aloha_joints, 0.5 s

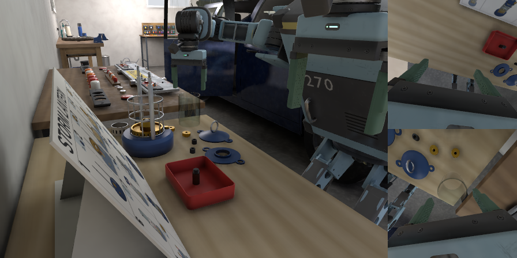R joints 142 83 -104 130 -82 95 5, 367 -377 143, -1 0 -100, 66 -75 0, 94. L joints 130 49 -79 107 -77 106 -119, 476 242 238, 0 0 -100, 0 -100 0, 110. Torso joints 372. Base. Camera 808 465 349, -45 -82 -36, -88 48 0
[2.275, 0.852, -1.372, 1.865, -1.346, 1.854, -2.084, 1.00, 2.474, 1.450, -1.807, 2.267, -1.439, 1.663, 0.092, 0.85, 0.372, 0.000, 0.000, 0.000]

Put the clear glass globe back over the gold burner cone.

[2.275, 0.852, -1.372, 1.865, -1.346, 1.854, -2.084, 1.00, 2.399, 1.458, -1.840, 2.279, -1.516, 1.587, 0.092, 0.85, 0.372, 0.000, 0.000, 0.000]
